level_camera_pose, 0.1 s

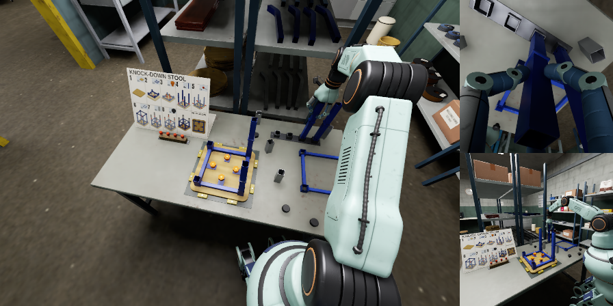R 409 575 604, -1 100 0, 98 1 -21, 20, tips 0 -16 145, 17 9 146, -17 9 146. Base. Camera 783, 0 84 55, 100 0 0
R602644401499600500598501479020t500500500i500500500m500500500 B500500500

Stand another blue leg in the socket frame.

R602642401499600500598501479005t500510495i485493492m515492491
